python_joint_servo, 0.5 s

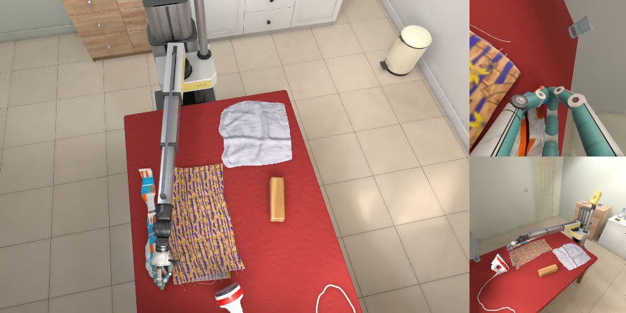R joints 10 275 275 -7 -30 68, 1229 -232 29, 84 -21 -50, 3 -90 43, 0, tips 0 -4 147, 7 2 148, 0 9 144. Torso joints 432. Camera 1444 39 1603, -44 10 -89, 20 98 1
arm.servo_j([0.182, 0.275, 0.275, -0.116, -0.530, 1.188])
arm.gripper.move(0.000)
arm.move_thumb(0.000, -0.004, 0.147)
arm.move_index(0.007, 0.002, 0.148)
arm.move_middle(0.000, 0.009, 0.144)
torso.move(0.432)

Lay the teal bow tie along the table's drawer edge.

arm.servo_j([0.162, 0.274, 0.274, -0.130, -0.429, 1.192])
arm.gripper.move(0.037)
arm.move_thumb(0.000, 0.023, 0.128)
arm.move_index(-0.027, -0.015, 0.118)
arm.move_middle(0.022, -0.013, 0.121)
